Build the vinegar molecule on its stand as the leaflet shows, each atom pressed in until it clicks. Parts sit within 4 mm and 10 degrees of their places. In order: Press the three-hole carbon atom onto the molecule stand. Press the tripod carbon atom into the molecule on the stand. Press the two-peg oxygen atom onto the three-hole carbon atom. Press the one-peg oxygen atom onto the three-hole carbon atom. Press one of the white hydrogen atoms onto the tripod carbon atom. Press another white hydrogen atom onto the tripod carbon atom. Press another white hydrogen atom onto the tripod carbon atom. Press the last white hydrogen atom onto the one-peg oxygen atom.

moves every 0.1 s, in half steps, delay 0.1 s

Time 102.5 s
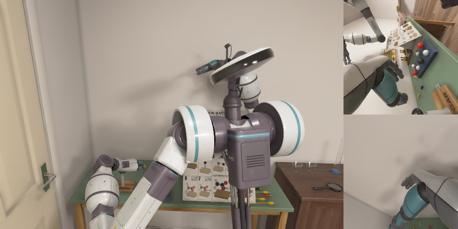C519 R546554617407538500506512599119t521486652i530630654m506630655e641636598 L451687557496556583403518483049t521477653i534407655m509407655e455680407

L601528487506476484500
L597538492508476483500
L592546495508478483500
L578556500507478486500
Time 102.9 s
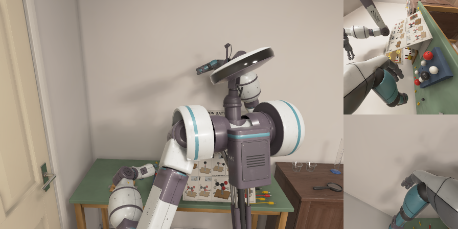C519 R546554617407538501506512599119t521486652i530630654m506630655e641636598 L475695554486553584412532465049t521477653i534407655m509407655e486689395

L561560506505480490500
L540556510503486491500
L521548510503492493500
L508536509502496496500e533510510
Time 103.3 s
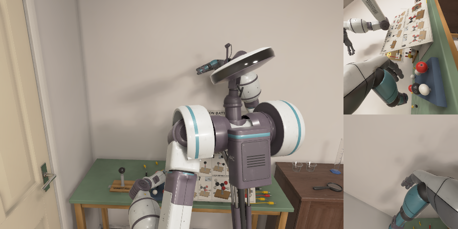C519 R546554617407538501506512599119t521486652i530630654m506630655e641635598 L484705556480551583419539457049t521477653i534407655m509407655e503692394

L502520506e515508509
hold
hold
hold
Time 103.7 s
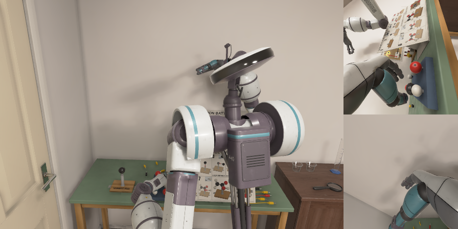C519 R546554617407538501506512599119t521486652i530630654m506630655e641636598 L484709557480551584419540456049t521477653i534407655m509407655e508694395

hold
hold
L499504503
L499510506
L499516510e491502504
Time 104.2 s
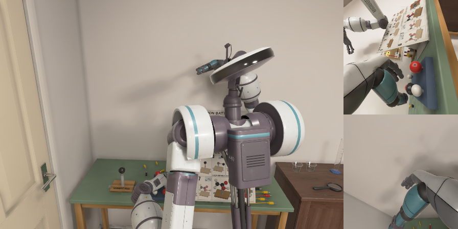C519 R546554617407538501506512599119t521486652i530630654m506630655e641636598 L484710557480551584419540456049t521477653i534407655m509407655e507694396

L499520513e479500501
L496520512e472498501
L498520511e475498502
L498520511e484502505
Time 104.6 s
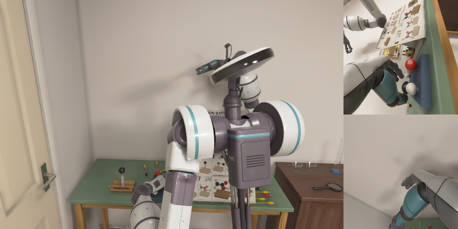C519 R546554617407538501506512599119t521486652i530630654m506630655e641636598 L483714560480551584419540456049t521477653i534407655m509407655e504694397

L497518509e495506508
L500514507e500506507
L500510504e500504504
L499504503e501500502
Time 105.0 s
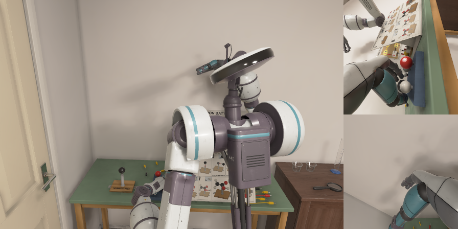C519 R546554617407538501506512599119t521486652i530630654m506630655e641636598 L483717562480551584419540456049t521477653i534407655m509407655e502695398

hold
hold
Lt500498500i500502500m500502500
Lt500495500i500506500m500505500
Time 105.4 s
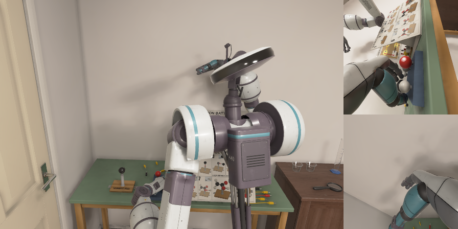C519 R546554617407538501506512599119t521486652i530630654m506630655e642636598 L483718562480551584419540456049t521477653i534407655m509407655e502695399

Lt500495500m500505500
Lt500495500i500506500m500505500
Lt500496500i500506500m500505500
Lt500496500i500506500m500505500
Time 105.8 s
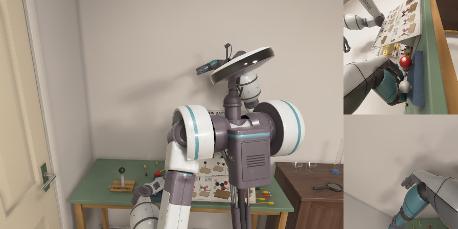C519 R546554617407538501506512599119t521486652i530630654m506630655e641635598 L483718562480551584419540456038t522472653i534414655m509413655e502695399

Lt500501500i500501500m500505500
Lm500505500
Lm500505500
Lm500505500
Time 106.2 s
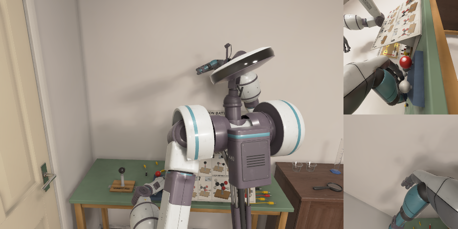C519 R546554617407538501506512599119t521486652i530630654m506630655e641635598 L483718562480551584419540456035t521473653i534415655m509419655e502695399

Lt500498500i500503500m500501500
Lt500493499i500504499m500501499
Lt500492499i500505499
Lm500503499
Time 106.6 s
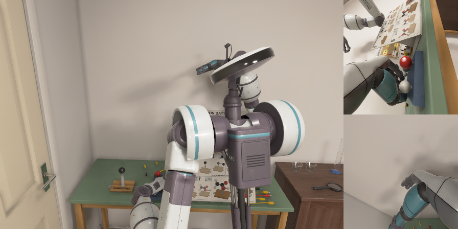C519 R546554617407538501506512599119t521486652i530630654m506630655e641636598 L483718562480551584419540456033t521472653i534416655m509421655e502695399

Lt501494499
hold
Lm500502499
Lt501492499i499504499m500503499
L500496500t501484497i499508498m500507498
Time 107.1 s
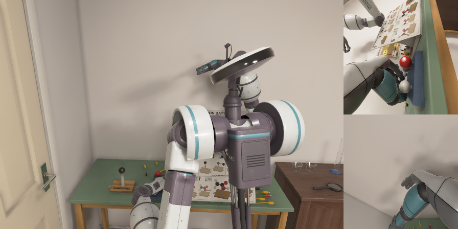C519 R546554617407538501506512599119t521486652i530630654m506630655e641635598 L483718562480551584419540456032t521471653i534417655m509421654e502695399

L500490500t502476494i498512497m499510496
L500482500t502474493i498513497m499512496
L499472498t503473492i498513496m499512495
L497462492500500493500t503474493
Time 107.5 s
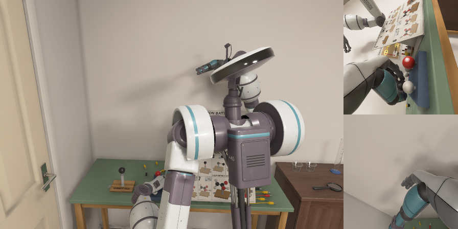C519 R546554617407538501506512599119t521486652i530630654m506630655e641636598 L483715562480551584419540456029t521470653i534418655m508422654e501694398

L493452485500500486500
L480444477499500479500
L467440471500500474500t503472492i498513497m500512495
L450442470498500468500
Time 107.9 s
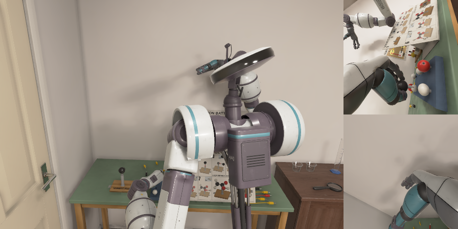C519 R546554617407538501506512599119t521486652i530630654m506630655e641636598 L480704558486554583425549456029t521470653i534419654m508422654e497692396

L437446472499500465500t503469490i498515496m500514494
L425454477501498464500t503465489i498517495m499515494e471494502
L417464482501498464500t503464488m499516493e469500511
L409472487498500463500e461502520
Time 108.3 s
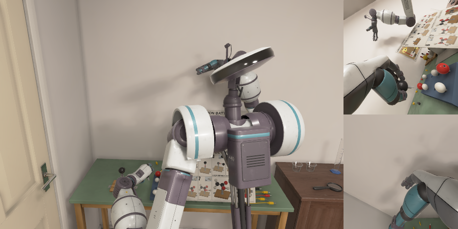C519 R546554617407538501506512599119t521486652i530630654m506630655e641636598 L467693552501557582440566455028t521469653i535419655m509422654e490689393

L404478491498500463500t504464488
L403486493498498463500
L404492498499498465500
L403494501501500464500e456508538
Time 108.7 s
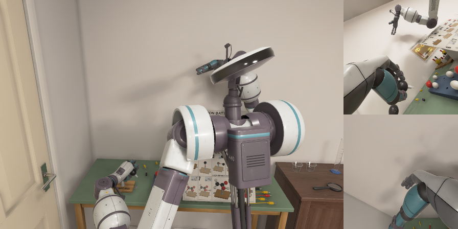C519 R546554617407538501506512599119t521486652i530630654m506630655e642636598 L447688550517556581460579453028t521469653i535419655m509422654e480688398

L401498505498498463500e453506542
L403504508498498463500e452502543
L404506510499498465500e450500544
L406512513496498464500e450500549
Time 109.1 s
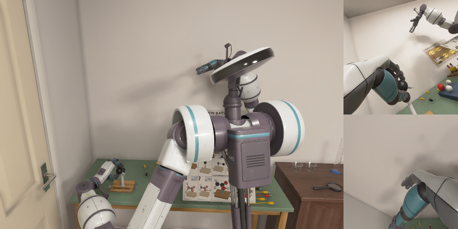C519 R546554617407538501506512599119t521486652i530630654m506630655e641635598 L427688552532550580483586453028t521469653i535419655m509422654e470689407

L408516519496498464500
L413518527499498465500
L423528533498500463500
L443534544496500464500
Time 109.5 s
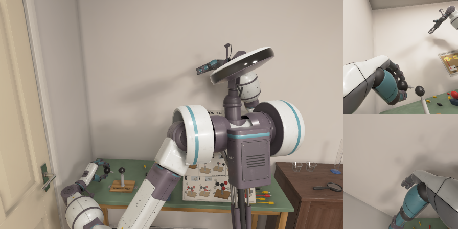C519 R546554617407538501506512599119t521486652i530630654m506630655e641636598 L406691557547539579511586451028t521469653i535419655m509422654e457689423

L464538552496498467500
L493536552497498469500e502520551
L517532549497498473500e518524539
L528524537497498481500
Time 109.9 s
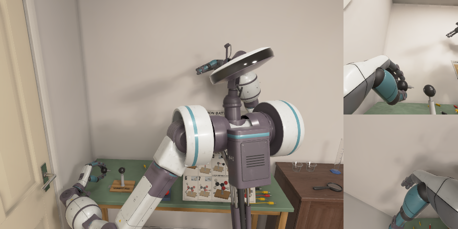C519 R546554617407538501506512599119t521486652i530630654m506630655e641636598 L403698568556529578531580448028t521469653i535419655m509422654e455692434

L530514524499498487500
L521508510t505467489m499515494
L514504503t504473492i497513496m499512496
L504500500500500500500t504474493i497512496m499511496
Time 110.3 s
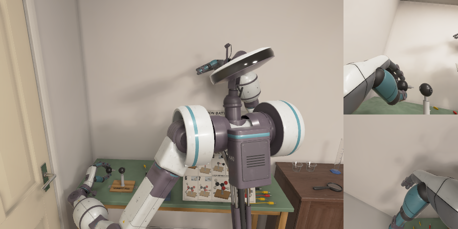C519 R546554617407538501506512599119t521486652i530630654m506630655e641636598 L408700571557526578536578448028t522469653i535419655m509422654e458694435

L502502499
Lm500511496
hold
hold
L503498501499498503500
